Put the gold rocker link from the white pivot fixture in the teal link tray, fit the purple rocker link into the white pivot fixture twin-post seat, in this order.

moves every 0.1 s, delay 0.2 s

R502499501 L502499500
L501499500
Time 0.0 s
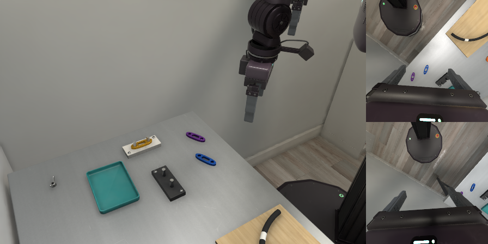C537 R585585482500600500463500407110e630477536 L544606405500600500463500407110e588510352

L500499500500499500500
R501500500 L499500499501498501500
L498501497502496501500
L497501495502494501500
L496502494502493501500
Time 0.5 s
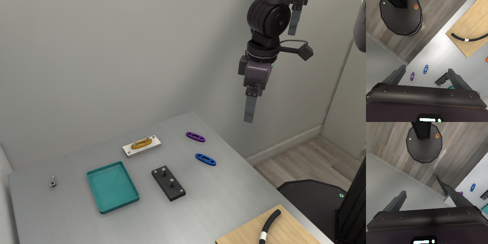C537 R585585482500600500463500407110e630477536 L543606405500600501464501407110e588511351

L496504494503492502500
L495505493504491502500
L494507494505491501500
L494509494505490501500e505517492
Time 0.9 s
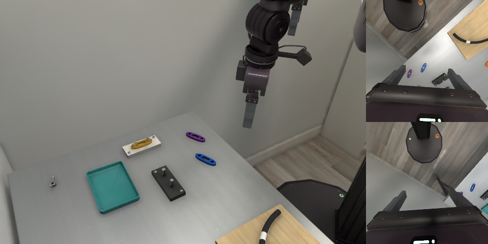C537 R585585482500600500463500407110e630477535 L541608403498600505475504403110e591515348

L494511496505489501500e504522491
L494512498505489500500e502523492
L493514500505490500500e500524494
L494516504506491500500e499527495
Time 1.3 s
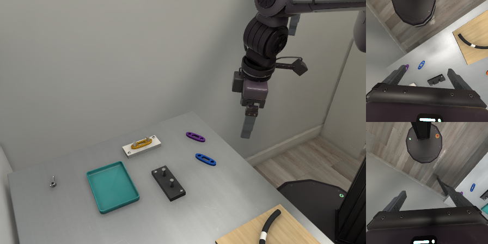C537 R585585482500600500463500407110e630477536 L537612400495599512490512401110e594522344

L494518507506491500500e497527497
L494519511505492499500e493528498
L494519513504493499500e489527502
L493518516503494499500e487523504
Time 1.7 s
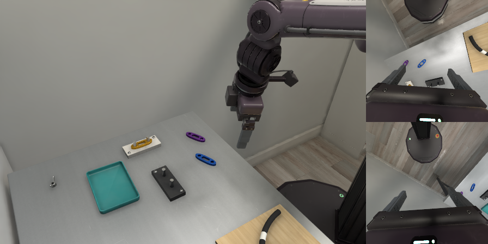C537 R585585482500600500463500407110e630477536 L534619401494598520504520402110e594532342

L493519518503495499500e485522507
L493518520502497499500e482521508
L492516520500498499500e480518510
L491514519499498500500e478512512
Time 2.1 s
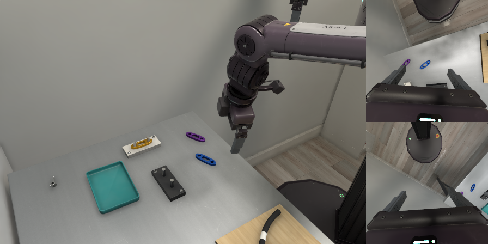C537 R585585482500600500463500407110e630477536 L530628408494597525514526404110e588543344

L489512518498499501500e479508513
L489510516497500502500e479505514
L489508513495500502500e478499515
L487505509494500503500e479498516
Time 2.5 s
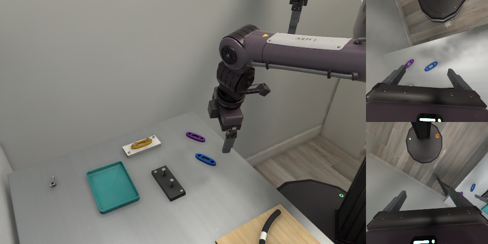C537 R585585482500600500463500407110e630477536 L525635416494597524517525405110e580549349

L485503506494501504500e481495515
L485502503494501504500e482492515
L484499501493500505500e484491514
L484497498493500505500e486491513
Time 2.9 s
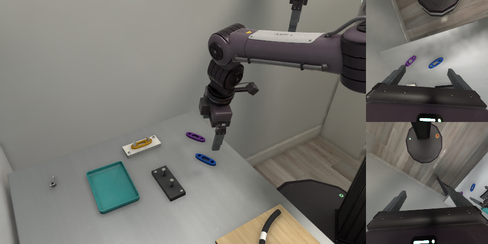C537 R585585482500600500463500407110e630477536 L519639421490598516515517403110e571547355

L485496496493500505500e487489512
L485495495494500505500e489489512
L486494495495500504500e491492510
L488493494495499504500e493491509
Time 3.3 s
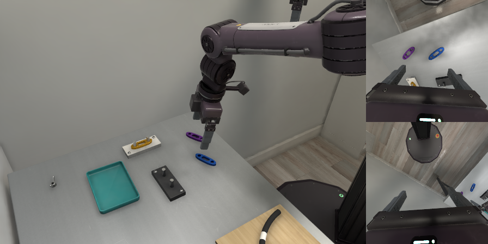C537 R585585482500600500463500407110e630477535 L511638420483598506514508401110e565543361

L491494495496499503500e494491508
L493495497497500503500
L496496498497500502500
hold
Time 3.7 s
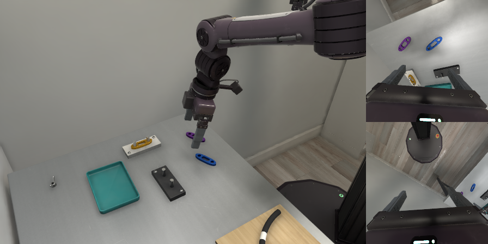C537 R585585482500600500463500407110e630477536 L506636417478598499515502401110e562539364

hold
L501499500
hold
hold
hold
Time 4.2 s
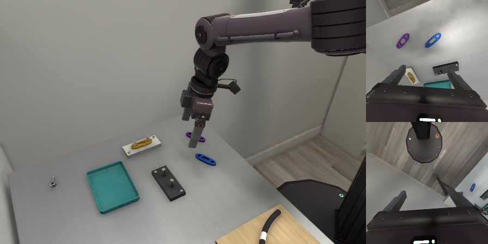C537 R585585482500600500463500407110e630477536 L504635417476597496515500401110e562538365

hold
L503498501
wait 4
R501502501 L501498501
R502506501e497505499 Le500503500
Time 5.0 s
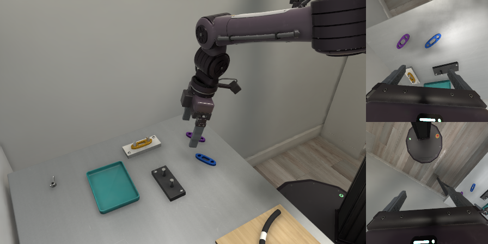C537 R585585482500600500463500407110e630477536 L504635417476597496515500401110e562538365

R502510501e498510499 Le501507499
R502512501e499514499 Le502510499
R501514500e499516499 Le502511499
R501516500e499518499 Le502512499
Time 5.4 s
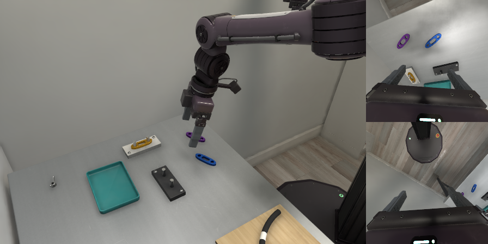C537 R585588482500600500463500407110e630479535 L504635417476597496514500401110e562540364

R502518501e499520499 L501498500e502514499
R502519501e499520500 Le502515499
R501519501e498520499 Le501514499
R501519500e498520499 Le501514500
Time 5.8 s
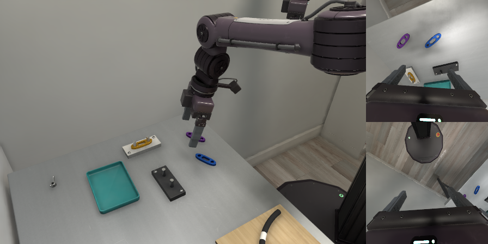C537 R585596482500600500463500407110e630487535 L504635417476597496515500401110e563545363

R502518500e499520499 Le501514500
R502516501e499518500 Le501512500
R501513501e499515500 Le500510501
R501511500e498512499 L502500501e500509501
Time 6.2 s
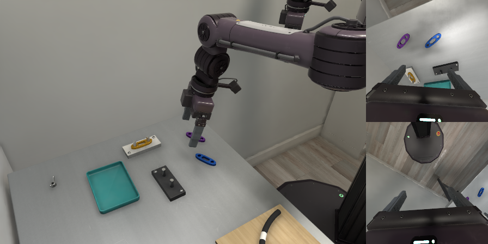C537 R585605482500600500463500407110e630496535 L504635417476597496514500401110e565552362

R502509500e498509499 Le499507501
R502505500e498506499 L501500500
L501499500
R501500501
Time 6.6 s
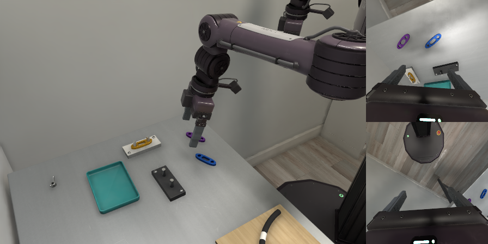C537 R585609482500600500463500407110e630501536 L505635417476597496515500401110e565556362

hold
hold
L500500501500500500460
L491501504500497501460
L481503507500494501460
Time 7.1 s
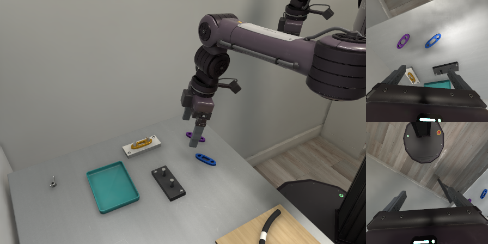C537 R585610482500600500463500407110e630502536 L505635417476597496515500401110e565556362

L469505511500491501500
L460506514499488502460
L456506515499486503460e475498544
L456507515499486503500
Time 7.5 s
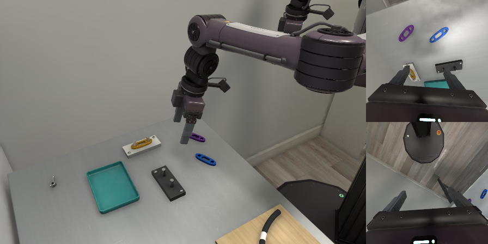C537 R585610482500600500463500407110e630502536 L496636419476597494523500403082e560556369

L457510514500487503500
L462514513500488502500
L475517509499492502500
L488517505499496502500
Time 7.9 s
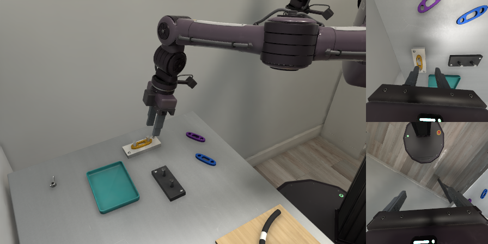C537 R585610482500600500463500407110e630502536 L476641426475596488543500410042e549557389

L496509501500498501500
hold
hold
L502499500
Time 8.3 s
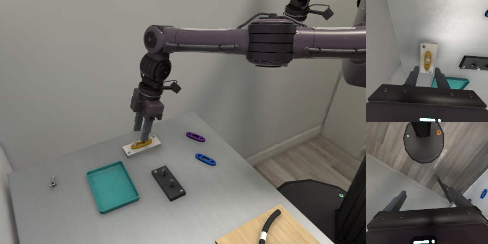C537 R585610482500600500463500407110e630502536 L468647428475596485550500414042e546562400

hold
hold
hold
hold
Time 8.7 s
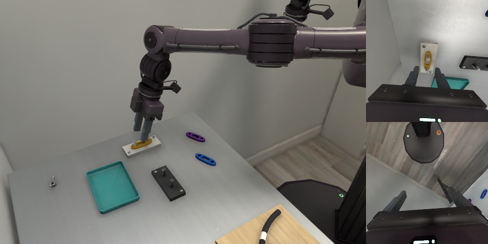C537 R585610482500600500463500407110e630502536 L468647428475596486550500414042e546562400

L502503500
L501508500
L501513500
L502514500499499500500
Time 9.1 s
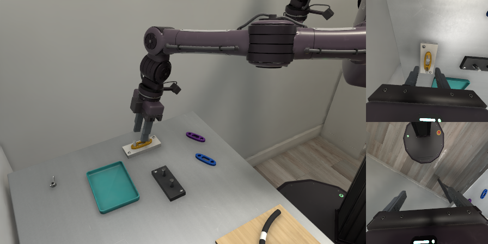C537 R585610482500600500463500407110e630502536 L468649428475596486550500414042e546562400

L502512500
L502509500500500501460
L502505500500500501460
L502502500500500500460
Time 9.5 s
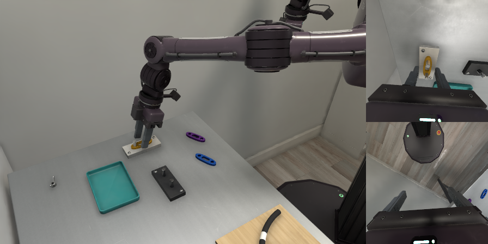C537 R585610482500600500463500407110e630502536 L468655428475596485551499414042e546566402

hold
L501499501500500500464
hold
hold
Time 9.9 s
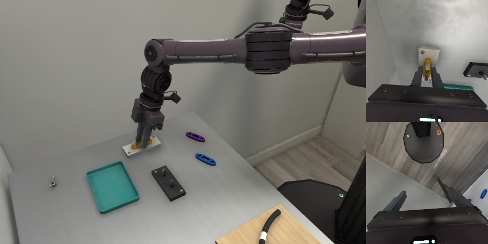C537 R585610482500600500463500407110e630502536 L468656428475596485551500414022e546567402

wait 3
L502496500
L502493500
Re498500499 L502489500e500493504
L502485500
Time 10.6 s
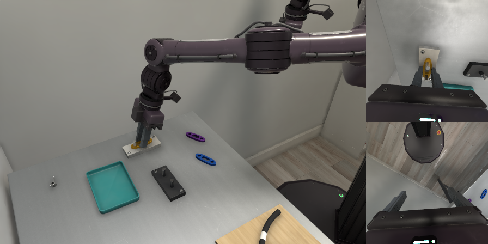C537 R585610482500600500463500407110e630502536 L468655428475596485551500414021e546566402

L502482500
L501481498500501500500
L497482488500505500500
L493485475500510500500
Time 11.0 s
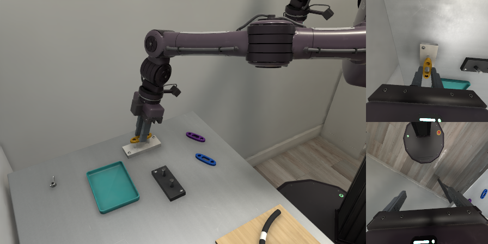C537 R585610482500600500463500407110e630502536 L468649428475596485551500414021e546563401

L489492462500515500500
L485497453500518500500
L484498450500519500500
L484500450500520501500e503501490
